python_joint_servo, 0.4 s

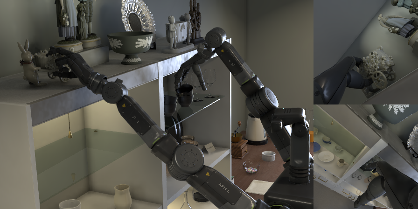R joints 145 11 -89 20 -89 108 -171, 481 -223 1581, 0 0 -100, 100 0 0, 96, tips 15 -12 123, 21 106 124, 4 106 125, -13 107 122, -28 104 102. L joints 126 12 -56 14 34 -18 15, 704 316 1732, 97 17 -17, -18 1 -98, 56, tips 20 -32 126, 23 -113 121, 3 -93 128, -10 -40 66, -21 -39 60. Torso joints 384. Camera -378 1616 2008, 47 -85 -24, -88 -47 -4
right.servo_j([2.522, 0.189, -1.546, 0.343, -1.547, 1.881, -2.979])
right.gripper.move(0.096)
right.move_thumb(0.015, -0.012, 0.123)
right.move_index(0.021, 0.106, 0.124)
right.move_middle(0.004, 0.106, 0.125)
right.move_ring(-0.013, 0.107, 0.122)
right.move_little(-0.028, 0.104, 0.102)
left.servo_j([2.200, 0.218, -0.969, 0.247, 0.587, -0.313, 0.264])
left.gripper.move(0.056)
left.move_thumb(0.020, -0.032, 0.126)
left.move_index(0.023, -0.113, 0.121)
left.move_middle(0.003, -0.093, 0.128)
left.move_ring(-0.010, -0.040, 0.066)
left.move_little(-0.021, -0.039, 0.060)
torso.move(0.384)

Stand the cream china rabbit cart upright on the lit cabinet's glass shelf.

right.servo_j([2.523, 0.193, -1.544, 0.350, -1.546, 1.882, -2.976])
left.servo_j([2.179, 0.287, -0.980, 0.428, 0.484, -0.409, 0.396])
left.gripper.move(0.040)
left.move_thumb(0.020, -0.054, 0.119)
left.move_index(0.022, -0.106, 0.124)
left.move_middle(0.004, -0.084, 0.128)
